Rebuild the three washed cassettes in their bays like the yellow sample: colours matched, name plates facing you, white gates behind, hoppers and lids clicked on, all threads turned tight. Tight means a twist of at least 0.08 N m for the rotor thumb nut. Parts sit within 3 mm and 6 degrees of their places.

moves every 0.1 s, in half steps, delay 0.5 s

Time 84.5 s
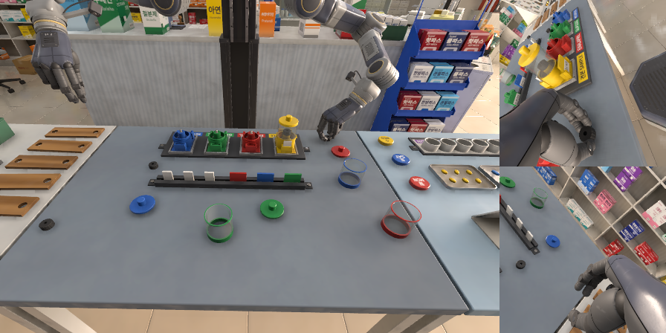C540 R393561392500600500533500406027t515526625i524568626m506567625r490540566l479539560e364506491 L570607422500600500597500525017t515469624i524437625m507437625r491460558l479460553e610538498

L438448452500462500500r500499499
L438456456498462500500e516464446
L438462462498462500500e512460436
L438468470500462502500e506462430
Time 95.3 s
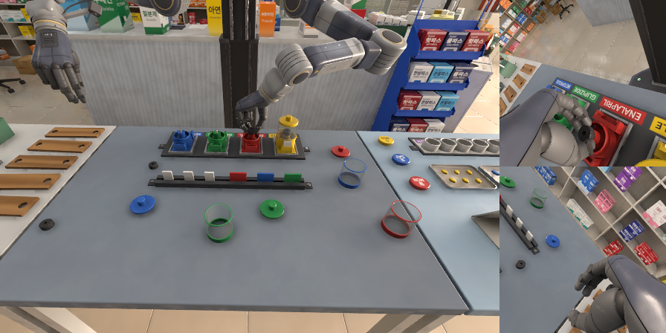C540 R393561392500600500533500406027t515526625i524568626m506567625r490540566l479539560e364506491 L503593406500600499573500431017t516468624i524437625m505436625r490458556l478458551e587540421

L500502504500506500500i499508498
Lt499484495
Lt499486495i499507498m500506497
Lt500493498i500503499m500503499
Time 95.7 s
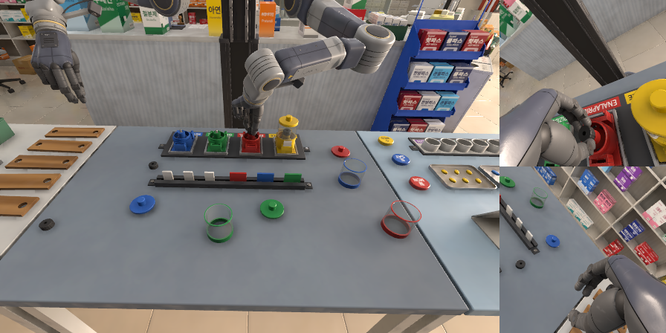C540 R393561392500600500533500406027t515526625i524568626m506567625r490540566l479539560e365506491 L503592406500600500523500403017t516468624i523436625m505436624r490457556l478458551e574536411

L500500504t501500500i500499500m499500500
L500498504t501502500i500498500m500498500
L500498504500498500500t500503500i499497500m500497500
L500498504500476500500t500503500i500496500m500496500
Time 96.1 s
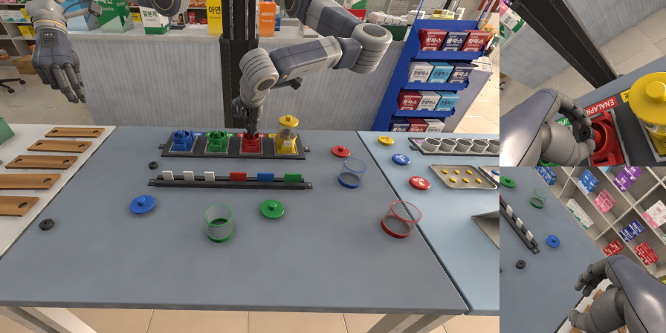C540 R393561392500600500533500406027t515526625i524568626m506567625r490540566l479539560e364506491 L503592406500600500521500402017t515468624i523437625m507436625r490457556l478458551e573536411

L502498502500446500500t500503500e544510526
L504500502500420500500i500499500
L504500502500404500500t500503500i500499500r500501502l501502502e578518560
L502498502500396500500r500502506l500501503
L502498504500394500500t499502500i500499500r500501505l501502506e572512572
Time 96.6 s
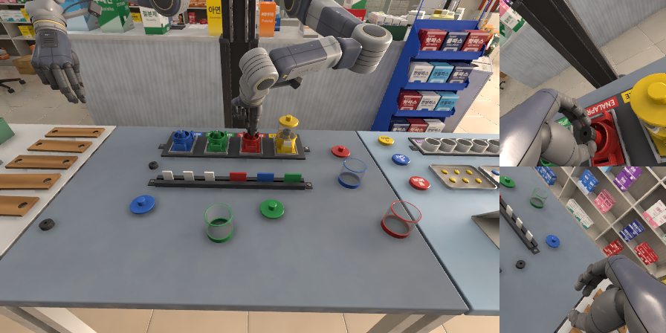C540 R393561392500600500533500406027t515526625i524568626m506567625r490540566l479539560e364506491 L502592406500600500529500404024t516472624i523433625m506432625r490457556l478458551e575537412

L502498504500398502500r500501503l500500504
L502500504500402502500r500500502l500500502e544514564
L500500504500404500500r500500502l500500502e518558568
L500498504500406500500m500499500r500500502e496582564
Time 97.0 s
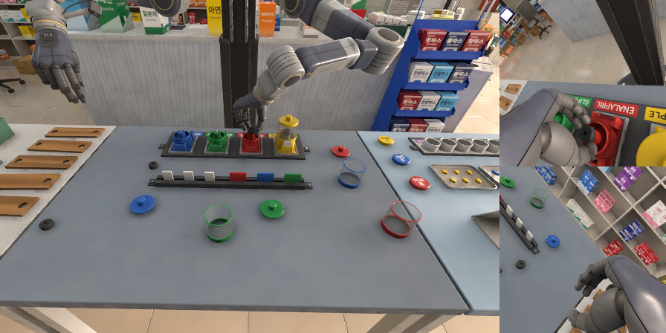C540 R393561392500600500533500406027t515526625i524568626m506567625r490540566l479539560e364506491 L503592406501600500584499445029t516475624i523431625m506431625r490459558l478459553e590540424

L500498500500406500500r500500502
L500500500500404498500r500500502l501500501e462574528
L500500500498400498500r500500502
L500500500498396498500
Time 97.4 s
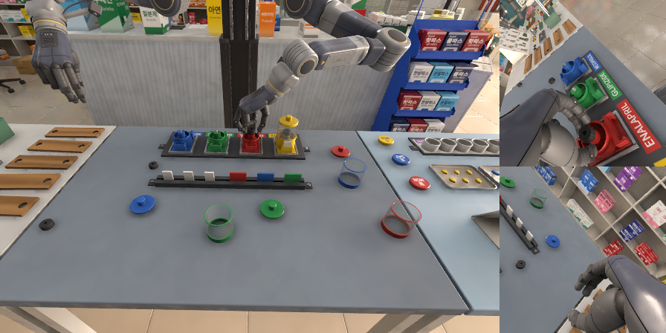C540 R393561392500600500533500406027t515526625i524568626m506567625r490540566l479539560e364506491 L503592407500600500598500518030t515476624i523431625m506431625r490459562l478460557e600547439

L502500500500398500500i500499500r500501501l500501501
L502500502500412498500t500494499i500502499m500503499r500501500l500501500
L502502504500432496500t500497500i500503500m500504500l500501501
L504506504500462496500t500496500m500504500
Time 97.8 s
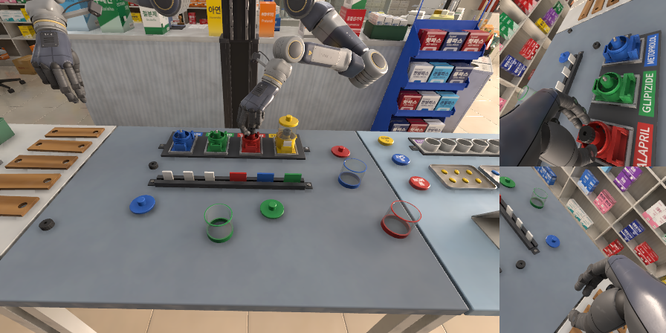C540 R393561392500600500533500406027t515526625i524568626m506567625r490540566l479539560e364506491 L502592407500600500561500580031t515476624i523431625m506430625r490459565l479460559e592564447

Lt500498501i500503501m500504501r500500501
Lt500497500i500504500m500504500
Li500501500m500501500
Lt501490497i500504499m500504498r500499498l501499498
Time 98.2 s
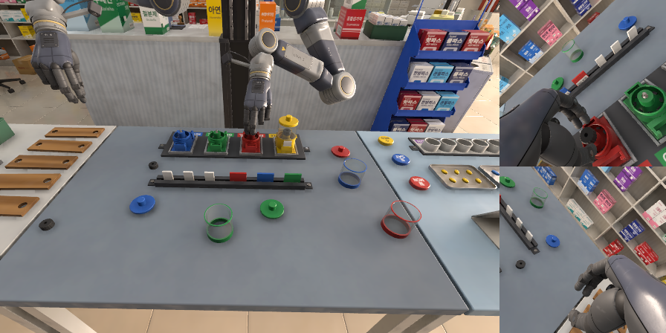C540 R393561392500600500533500406027t515526625i524568626m506567625r490540566l479539560e364506491 L502592407499600499499501600026t515473624i523432625m506432625r490460566l478461559e571577445

Lt501482494i499508497m500508496r500500497
L500500502500508500500t502481493i499509497m500509496r500500497l501500497
L500500500500536500500t502481494i498510497m500510497r500500497l501500497e546480504
L502502500500566500500r500500497
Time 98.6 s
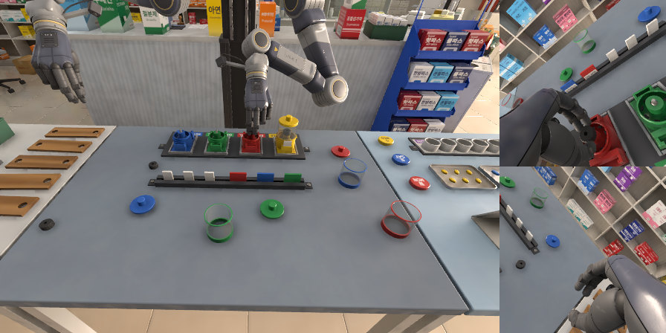C540 R393561392500600500533500406027t515526625i524568626m506567625r490540566l479539560e364506491 L503592407500600500494500600021t515471624i524435625m506435625r490460566l478461560e569578445

L504504502502588500500t501482494r500500497l500500498
L502504504502600502500m499508497r500500497l500500498e606422508
L500504504502604502500
L502504504502602500500r500499497l500499498
L502504502502598500500
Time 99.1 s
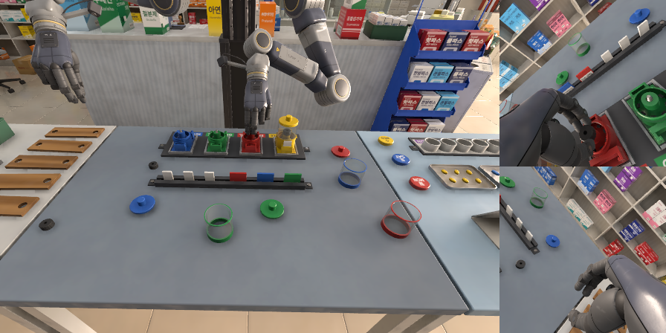C540 R393561392500600500533500406027t515526625i524568626m506567625r490540566l479539560e364506491 L502592407501600499521500598017t516469624i523436625m506437625r490460562l479461556e579574446

L502504500500594502500e514438462
L502504500500592502500t500482494i499510497r500499498l500499498
L500502500500594502500
L500502500502600500500
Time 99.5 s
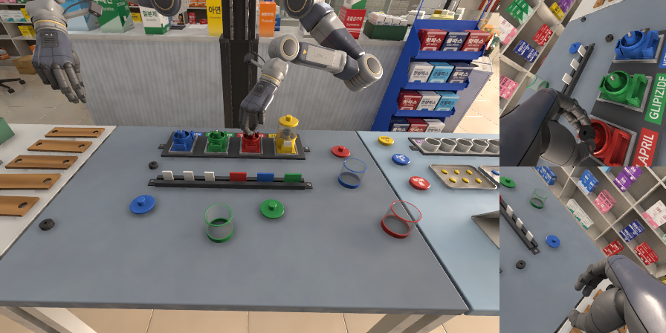C540 R393561392500600500533500406027t515526625i524568626m506567625r490540566l479539560e364506491 L503593407501600500578499563017t516468624i523436625m505437625r490460559l479461554e598554444

L500504500502604500500t499482494r499498499l500499500
L500504502500606500500e426484422
L500502502500608498500
L500502502500600498500
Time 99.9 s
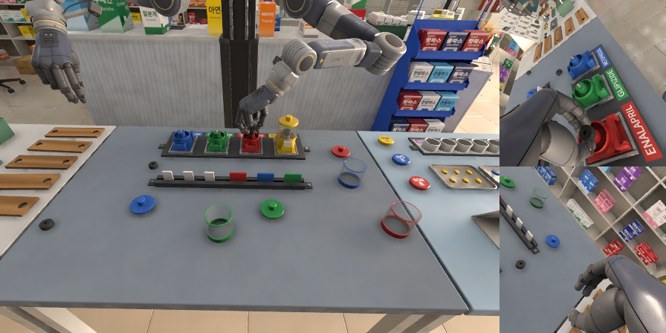C540 R393561392500600500533500406027t515526625i524568626m506567625r490540566l479539560e364506491 L503593407500600499600500497017t516468623i523436625m505437624r490459557l478459552e598544434

L500502502500582498500e428480450
L500502502500556498500t499491498i499505499m500504499
L500500502500526498500t501500500i500501500m500501500
L502498502t500501500i500498500m500498500
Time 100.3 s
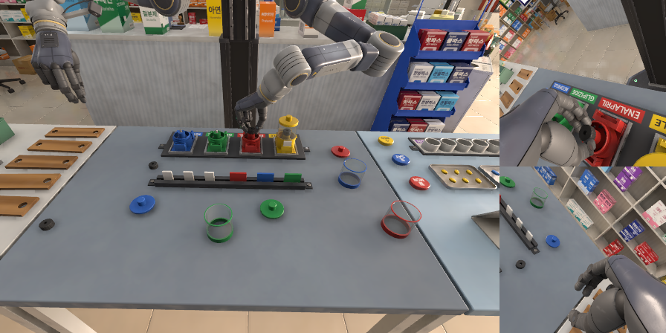C540 R393561392500600500533500406027t515526625i524568626m506567625r490540566l479539560e364506491 L503593406499600500568500427017t516468623i523436625m505437625r490457556l478458551e583540418

L502498502500502500500t500502500i500497500m500497500
L502498502500484500500t499503500i500496500m500496500
L502498504500452500500e538512524
L502498504500424500500t499503500i500499500m500497500r500501502l500501501
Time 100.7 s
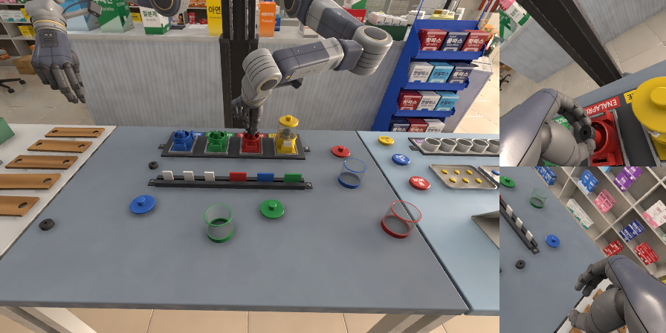C540 R393561392500600500533500406027t515526625i524568626m506567625r490540566l479539560e364506491 L502593406500600500523500403018t516469624i523436625m505437625r490457556l478458551e573537411

L504500504500406500500t499503500r500502504l501502503e574520558
L504500502500396500500i500499500m501498500r501503505l501502506
L502498502500394500500r500501506l500501504e572516572
L502498504500398500500t500501500l500500502
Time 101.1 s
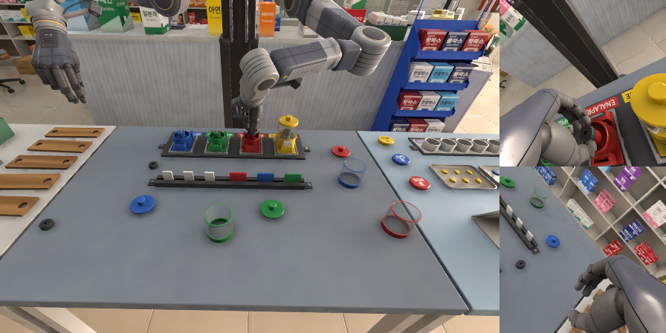C540 R393561392500600500533500406027t515526625i524568626m506567625r490540566l479539560e364506491 L502592406500600500532500405024t516472624i524432625m505434625r490457556l478458551e577539414

L500498504500402502500r500500504l500500502
L500500504500404502500r500500502e526538566
L500500504500406500500r500500502e506554556
L500500502500406500500l501500501
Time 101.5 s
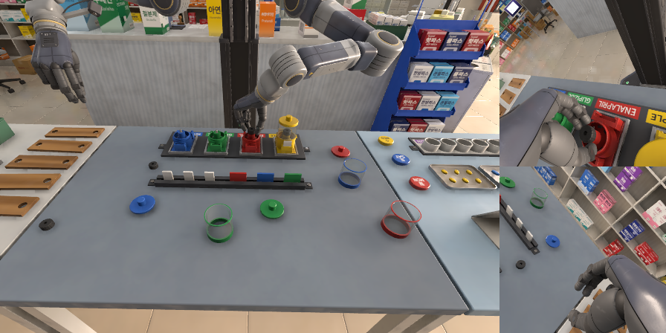C540 R393561392500600500533500406027t515526625i524568626m506567625r490540566l479539560e364506491 L503592406500600500587500451029t515475624i524431625m506431625r490460560l478460555e593543428

L500500502500404498500
L502498500498400498500l501500501
L500498498498396500500
L500498498500396500500t500498500i500502500m500502500l500501501
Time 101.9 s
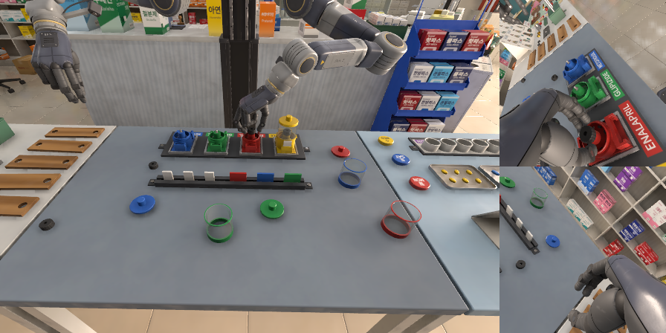C540 R393561392500600500533500406027t515526625i524568626m506567625r490540566l479539560e364506491 L503593407500600500597500523030t515476624i524430625m506431625r490460565l478460558e600550442

L502500502500408498500t500496500
L502504504500426496500t500499500
L504504502500458496500t499497500i500505500m500504500
L504504502500486498500t499497500m500504500
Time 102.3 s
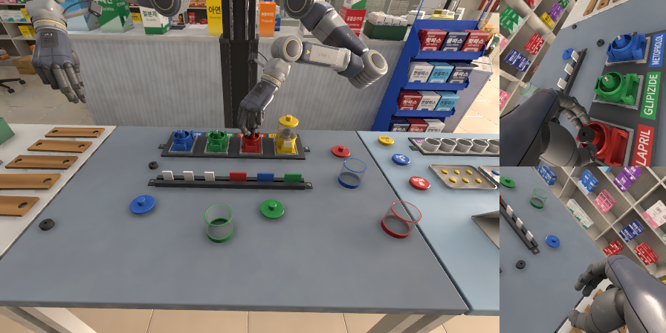C540 R393561392500600500533500406027t515526625i524568626m506567625r490540566l479539560e364506491 L502592407499600500547500588030t515476624i524430625m506431625r490459566l479460559e588567446

Li500504500m500504500
Lt500499500i500501500m500501500
Lt501492498i499503499m500503499r500500498l500499498
Lt501490497i499504498m500504498r500500497l501500497
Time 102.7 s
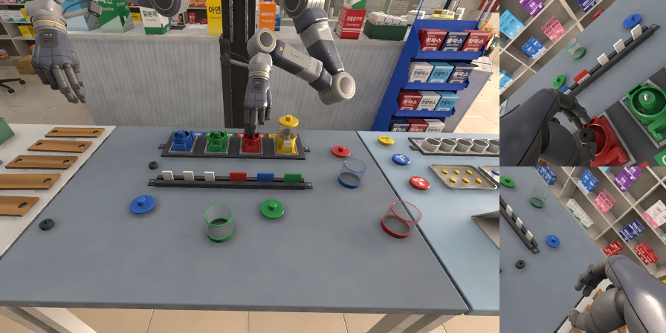C540 R393561392500600500533500406027t515526625i524568626m506567625r490540566l479539560e364506491 L502592407499600500497500600026t516473624i524432625m506432625r490460566l478461560e570577443

Lt501490497i499504498m500505498l501499497
Lt501489497i500505499m500506498r500500497l501499497
Lr500500497
Lt501488497i499507499m500507498l500500498
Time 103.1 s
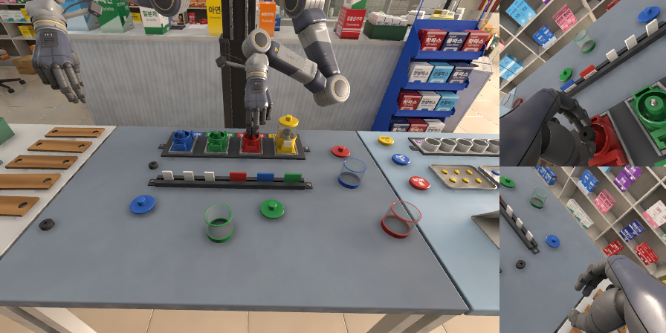C540 R393561392500600500533500406027t515526625i524568626m506567625r490540566l479539560e364506491 L502592407500600500494500600020t515471624i524436625m506436625r490460565l478461559e570577443

L502500502t501486496i499508498m499508497r500500497l500500498
Ll500500498
Lr500499497l500499498
Li499507498l500499498
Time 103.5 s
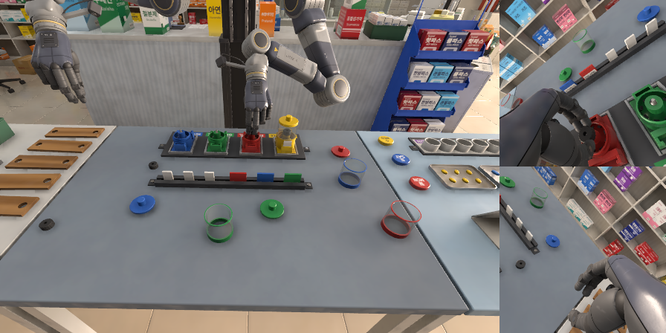C540 R393561392500600500533500406027t515526625i524568626m506567625r490540566l479539560e364506491 L502592407500600500494500600018t515469623i524437625m506436625r490460561l479460555e570577443

L504500502500514500500t500487497m500507498r500499498
L504502502500546500500l500499499e558474510
L504504502500574500500t500488497i499506498m500506498r500499499
L504504502500592500500
L504504502502602500500t500490497i499504499m500505498r499499499
L504506502502604500500t500491498m500504499r499499499
